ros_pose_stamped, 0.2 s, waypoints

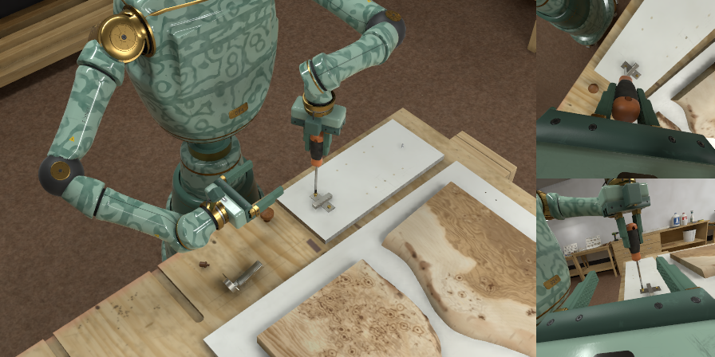R 395 -127 1062, 0 99 10, 100 0 1, 96. L 417 17 1086, 1 1 -100, 88 47 1, 31. Base. Camera 1263 -820 2274, -52 43 -74, 64 76 -1
right_pose: {position: {x: 0.3946, y: -0.1265, z: 1.0622}, orientation: {x: -0.472, y: -0.477, z: -0.525, w: 0.524}}
right_gripper: {position: 0.0956}
left_pose: {position: {x: 0.4174, y: 0.0168, z: 1.0862}, orientation: {x: 0.516, y: 0.857, z: 0.005, w: 0.003}}
left_gripper: {position: 0.0315}
base: {forward: 0.0000, left: 0.0000, turn_left: 0.000}

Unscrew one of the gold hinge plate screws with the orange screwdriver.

right_pose: {position: {x: 0.3941, y: -0.1265, z: 1.0624}, orientation: {x: -0.472, y: -0.477, z: -0.525, w: 0.524}}
left_pose: {position: {x: 0.4178, y: 0.0168, z: 1.0888}, orientation: {x: 0.653, y: 0.757, z: 0.004, w: 0.003}}
left_gripper: {position: 0.0221}
base: {forward: 0.0000, left: -0.0002, turn_left: 0.000}
